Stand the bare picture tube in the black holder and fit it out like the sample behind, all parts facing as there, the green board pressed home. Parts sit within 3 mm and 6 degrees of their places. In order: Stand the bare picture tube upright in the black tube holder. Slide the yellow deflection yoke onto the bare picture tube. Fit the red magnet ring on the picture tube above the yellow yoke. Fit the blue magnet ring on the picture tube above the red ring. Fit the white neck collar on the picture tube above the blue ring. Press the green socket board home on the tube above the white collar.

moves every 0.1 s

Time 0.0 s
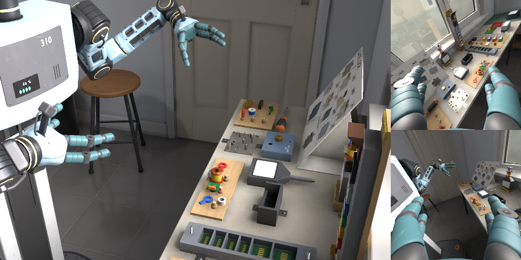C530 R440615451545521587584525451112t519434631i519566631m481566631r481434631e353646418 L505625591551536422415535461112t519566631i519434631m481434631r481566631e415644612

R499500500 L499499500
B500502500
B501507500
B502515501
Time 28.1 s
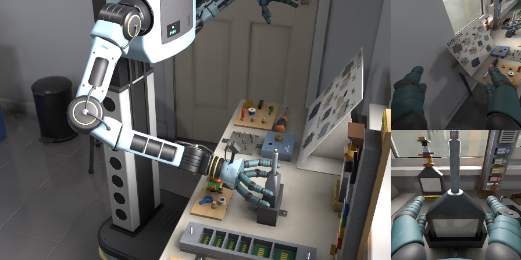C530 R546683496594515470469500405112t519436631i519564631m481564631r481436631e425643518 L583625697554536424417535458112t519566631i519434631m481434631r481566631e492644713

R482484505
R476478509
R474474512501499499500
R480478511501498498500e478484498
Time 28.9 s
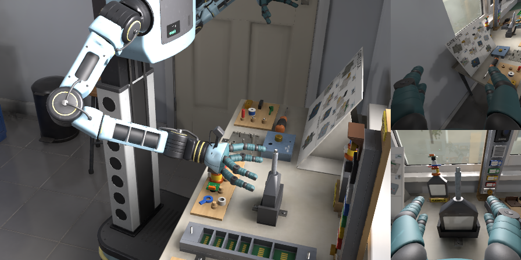C530 R537673501595514471471501404110t519437631i519563631m481563631r481437631e413638521 L583625697554536424417535458112t519566631i519434631m481434631r481566631e492644713

R497479520502492495500t500512500i500488500r500513500
R501472530504487493500t500512500i500488500m500489500r500512500
R505471536505483492500t500512500i500488500m500489500r500512500
R508473540505480494500t500512500i500488500m500489500r500512500
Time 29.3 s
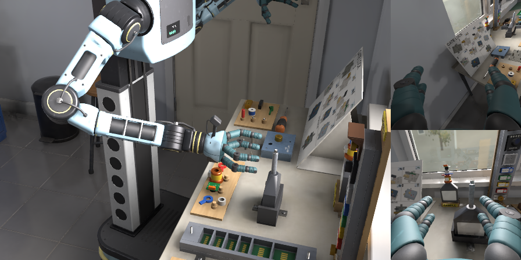C530 R537665510598508484484507402080t519452631i519549631m481550631r481452631e411636521 L583625697554536424417535458112t519566631i519434631m481434631r481566631e492644713

R507476543505479497500t500512500i500488500m500489500r500512500
R504483542505480502500t500512500i500488500m500489500r500512500
R500489538503483507500t500511500i500488500m500489500r500512500
R498496532501486512500t500505500i500494500m500489500r500505500
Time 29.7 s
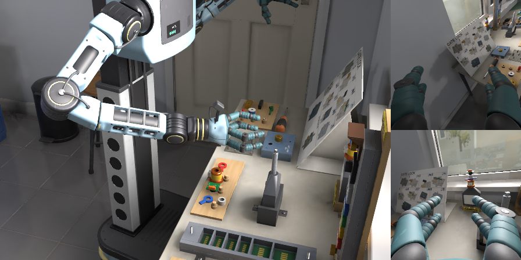C530 R539658524599509507506512401052t519467631i519535631m481537631r481465631e413627512 L583625697554536424417535458112t519566631i519434631m481434631r481566631e492644713

R497500526499490515500t500504500i500495500m500495500r500505500
R493507515498495518500i500496500m500495500r500503500
R488512502496501521500t500506498i500491498m500492498r500509498
R485517495494504523500t500501500i500499500m500498500r500501500
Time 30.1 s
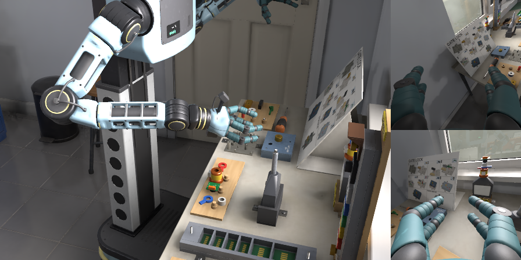C530 R537660532595529515512512402042t519471631i519529631m481530631r481471631e409640527 L583625697554536424417535458112t519566631i519434631m481434631r481566631e492644713

R484518492494505523500i500499500r500501500
R482518491494505522500i500502501r500498501
R479517493494504522500i500501500m500501500
R476515495494503522500
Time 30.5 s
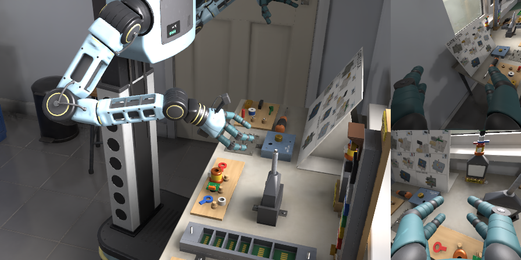C530 R531667529584554507504508400042t519471631i519529631m481529631r481471631e409643532 L583625697554536424417535458112t519566631i519434631m481434631r481566631e492644713

R473515497494502522500
R471516499495501522500e498486484
R472517501496499520500
R476520501497498517500
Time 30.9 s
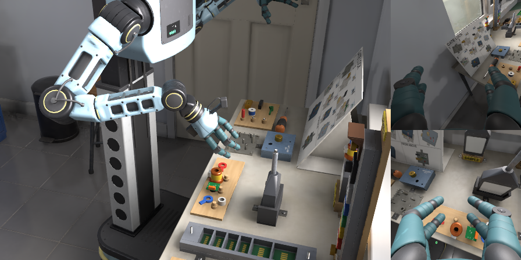C530 R521673528568574502501502400042t519471631i519529631m481529631r481471631e408640528 L583625697554536424417535458112t519566631i519434631m481434631r481566631e492644713

R481522501498498513500
R488521501499499509500
R493517501
R497510501
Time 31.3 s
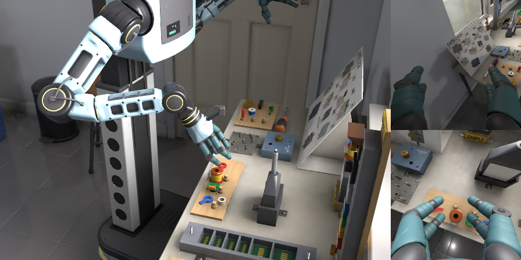C530 R516680529558581502502500400042t519471631i519529631m481529631r481471631e408638526 L583625697554536424417535458112t519566631i519434631m481434631r481566631e492644713

hold
hold
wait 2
R500500499
R500503499499500500500
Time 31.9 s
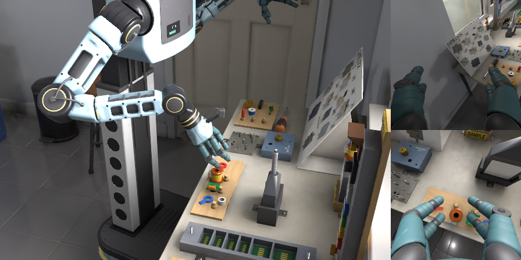C530 R516681529558582502502500400042t519471631i519529631m481529631r481471631e407638526 L583625697554536424417535458112t519566631i519434631m481434631r481566631e492644713

R500507499
R500513499
R501520499
R500523499
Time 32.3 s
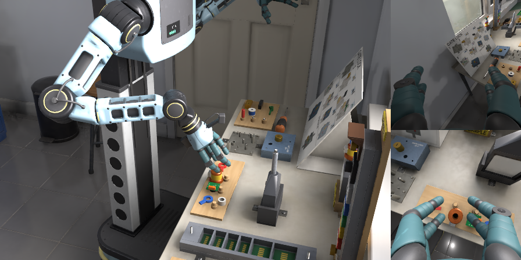C530 R516686528558582501502500400042t519471631i519529631m481529631r481471631e408639527 L583625697554536424417535458112t519566631i519434631m481434631r481566631e492644713

R500522500
R499518500
R499513500
R500507500
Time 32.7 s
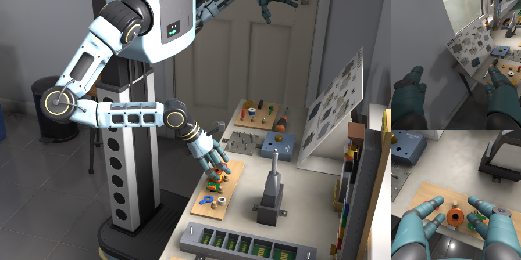C530 R516692528558582501502500400042t519471631i519529631m481529631r481471631e408641528 L583625697554536424417535458112t519566631i519434631m481434631r481566631e492644713

hold
hold
hold
Rt500505500i500490500m500495500r500505500
hold
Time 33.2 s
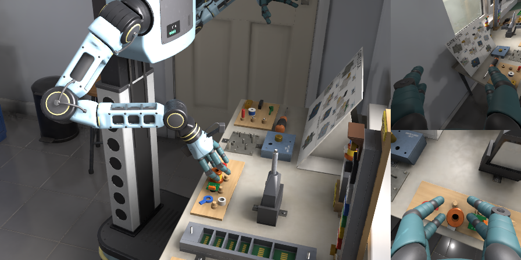C530 R516693528558582501502500400036t519473631i519525631m481527631r481473631e408641529 L583625697554536424417535458112t519566631i519434631m481434631r481566631e492644713

Rt500505500i500495500m500495500r500506500
Rt500505500i500496500m500495500r500506500
Rt500505500m500495500r500506500
Rt500501500i500499500m500498500r500502500
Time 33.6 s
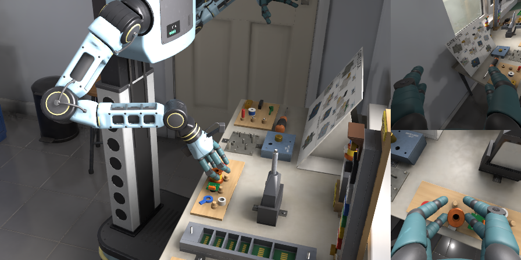C530 R516693528558582501502500400024t519479631i519520631m481523631r481477632e408641529 L583625697554536424417535458112t519566631i519434631m481434631r481566631e492644713

Rt500503499i500494498m500494498r500507498
Rt500506497i500489496m500488496r500512495
Rt500509496i500485494m500483494r500517493
Rt500507497r500516494
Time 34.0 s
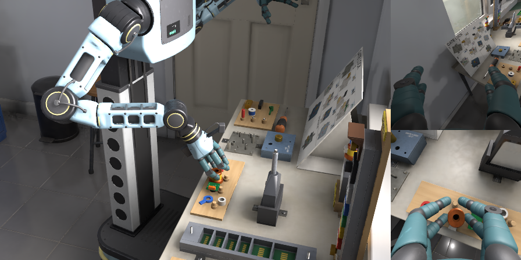C530 R516693528558582501502500400007t519486628i519509627m481523631r481479631e408641529 L583625697554536424417535458112t519566631i519434631m481434631r481566631e492644713

R499497500i500493498
R499493500t500501500i500498500
R499487500
R500482500m500484495r500515495
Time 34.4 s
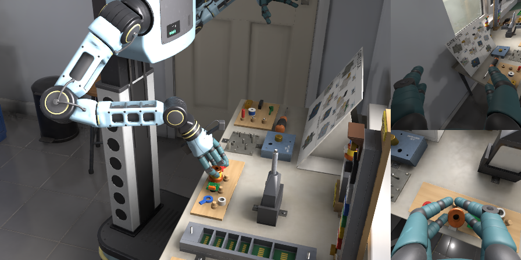C530 R516690528558582501502500400001t519488628i519505626m481523631r481479631e408640528 L583625697554536424417535458112t519566631i519434631m481434631r481566631e492644713

R500478500t500493504i500514505m500496500r500502501e500498497
R500479499m500495500r500503501
R500483500
Rm500493500r500506500
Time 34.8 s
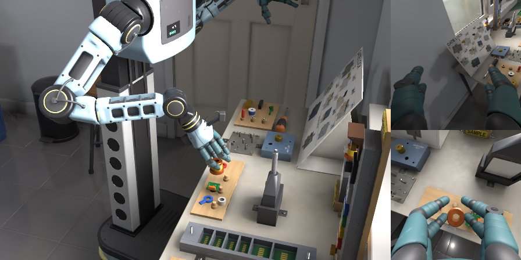C530 R516683528558582501502499400020t519481631i519518631m481523632r481477632e408639527 L583625697554536424417535458112t519566631i519434631m481434631r481566631e492644713

R499496500m500493499r500506499
Rm500492498r500507498
Rr500508498
Rm500491497r500509497
hold
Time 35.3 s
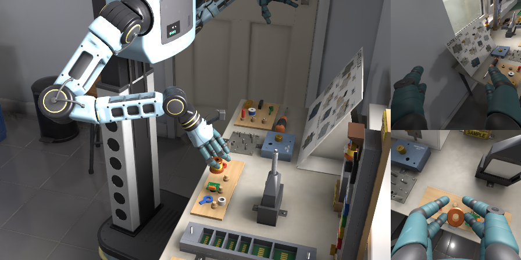C530 R516683528558582501502499400022t519481632i519519631m481522632r481477632e408639527 L583625697554536424417535458112t519566631i519434631m481434631r481566631e492644713

R501498498m500491497r500510497
R504493496500500501500m500490497r500510497
R509485491r500511496
R515475486m500489496r500512496
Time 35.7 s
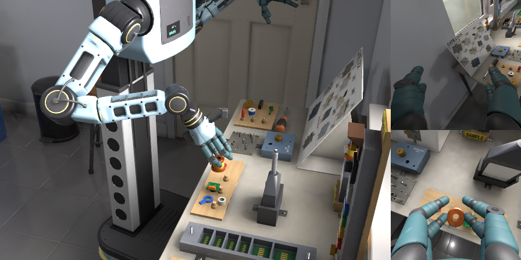C530 R518680527557582501502500400022t519481632i519519631m481522632r481478632e410639525 L583625697554536424417535458112t519566631i519434631m481434631r481566631e492644713

R521465481500499500500
R525455477m500488496r500512496
R528449474m500487496r500513496e536495474
R528446473500499500500e540494475
